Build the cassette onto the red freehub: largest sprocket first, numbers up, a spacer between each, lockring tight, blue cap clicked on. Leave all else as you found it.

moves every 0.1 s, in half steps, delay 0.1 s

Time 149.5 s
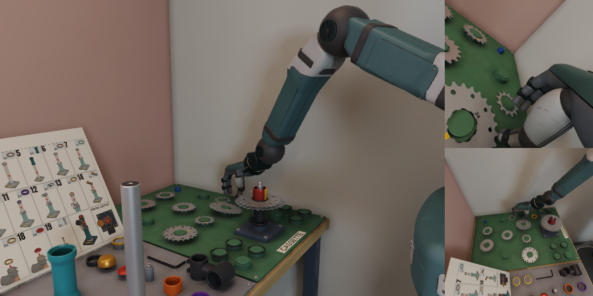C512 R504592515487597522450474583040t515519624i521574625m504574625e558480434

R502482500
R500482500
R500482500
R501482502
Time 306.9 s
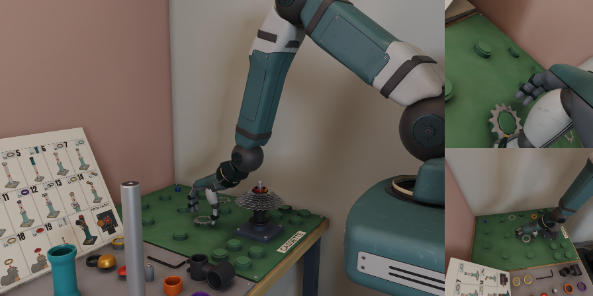C512 R484594479488598513433483572065t515507624i521587625m504587626e535466430

R504504493492500492500
R499508494485498486500
R495510497481498483500t500499500
R494506499488500489500t500498500
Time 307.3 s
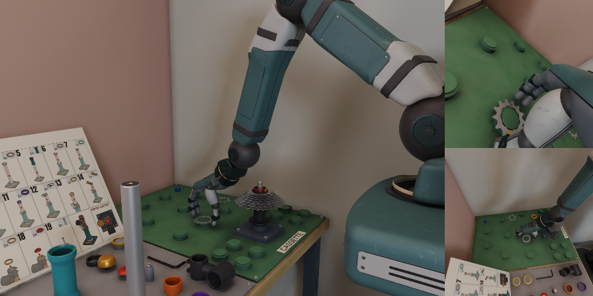C512 R484596478497600503431496573063t515509624i521587625m504587626e534465430

hold
hold
R500500500500500500500t500505500i500495500m500495500
hold
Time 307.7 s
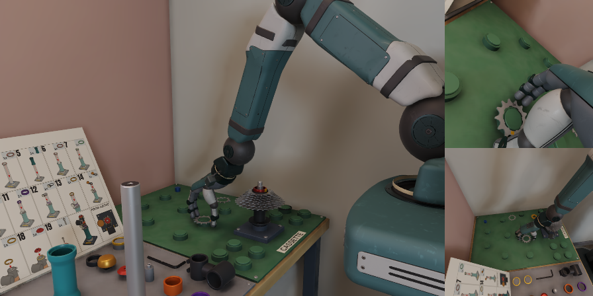C512 R484596478498600501431498573063t515508624i521586625m504586626e534465430

Rt500505500i500495500m500495500
Rt500504500i500495500m500495500
Rt500504500i500495500m500494500
Rt500499500i500495500m500494500
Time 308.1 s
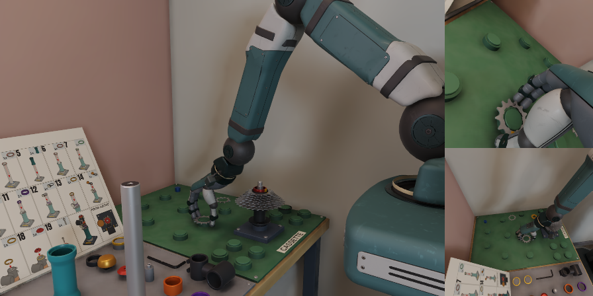C512 R484596478498600501431498573052t515512624i521580626m504579626e534465430

Rt500502500i500499500m500499500
Rt500506500i500498500m500500499
hold
Rt500508499i500497499m500498499
Rt501506500
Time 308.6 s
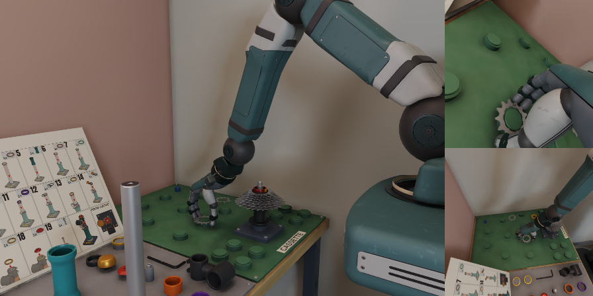C512 R484596478498600501431498573052t515513625i521579626m504579625e534465430

hold
hold
R500490500
R500478500
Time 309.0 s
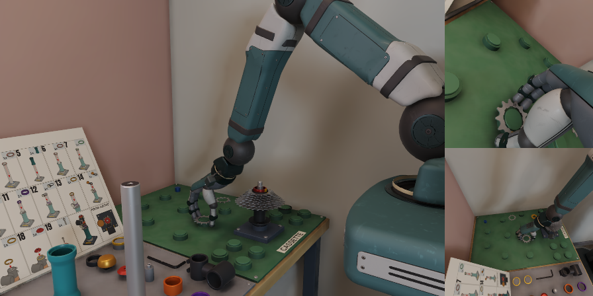C512 R484596478499600501431498573051t515513625i521579625m504579625e535465429

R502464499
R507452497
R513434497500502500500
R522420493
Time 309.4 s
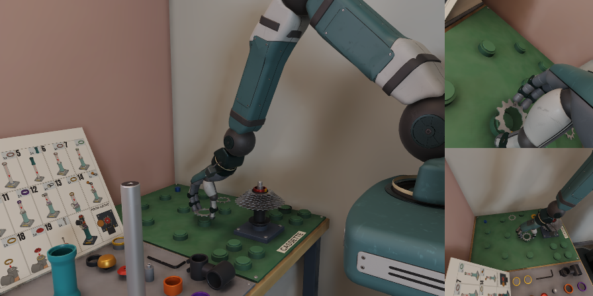C512 R485587478498600502432498573051t515513625i521579625m504579625e540458425

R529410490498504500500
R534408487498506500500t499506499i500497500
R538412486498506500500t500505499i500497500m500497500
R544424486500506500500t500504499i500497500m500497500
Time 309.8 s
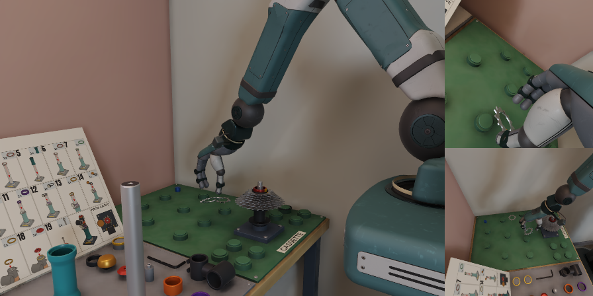C512 R491568475498600501434498575044t515518624i521576625m504577625e552446413

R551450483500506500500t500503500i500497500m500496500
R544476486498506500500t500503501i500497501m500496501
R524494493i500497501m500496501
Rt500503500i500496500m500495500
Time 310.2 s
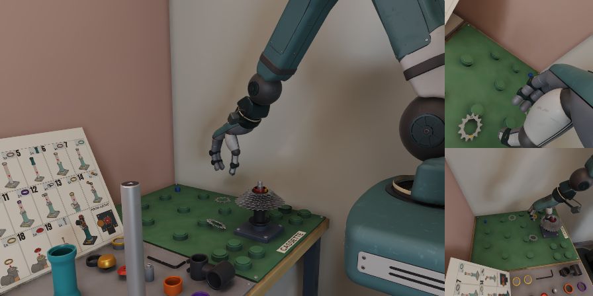C512 R500559472498600501437498578036t516521624i521573625m504573626e559441406

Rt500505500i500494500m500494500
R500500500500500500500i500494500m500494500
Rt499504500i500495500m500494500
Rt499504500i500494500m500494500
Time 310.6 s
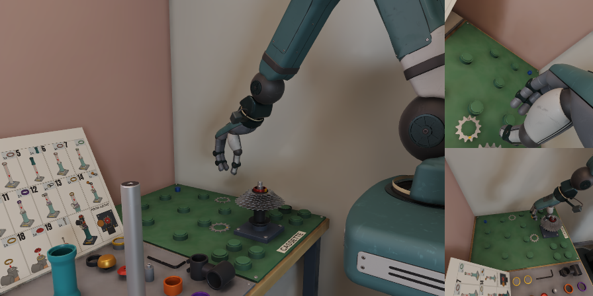C512 R500559472498600501438498578024t516526625i521565626m504565626e559441406

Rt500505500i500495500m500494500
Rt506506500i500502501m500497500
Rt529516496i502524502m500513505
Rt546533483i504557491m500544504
